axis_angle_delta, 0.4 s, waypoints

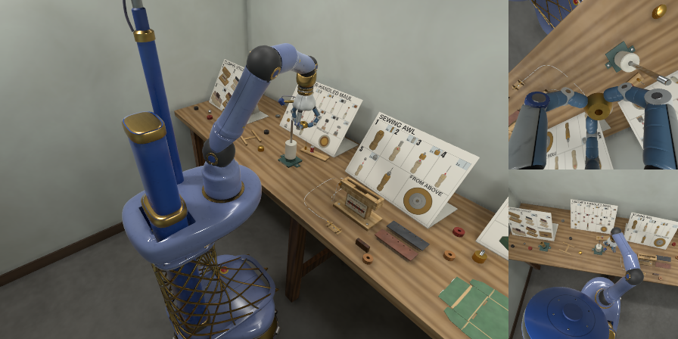R 460 14 1048, 0 1 -100, 90 43 1, 33, tips 0 -18 130, 25 10 132, -26 12 132. Base. Camera -328 -789 1659, 45 67 -60, 82 -57 -3

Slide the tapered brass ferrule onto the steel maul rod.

position: 5.9 5.7 1.1; rotation: 0.00 -0.02 -1.00 10.6; gripper: 1.8; thumb: 0.0 0.0 -0.1; index: -0.9 -0.1 -0.3; middle: 1.0 -0.1 -0.4
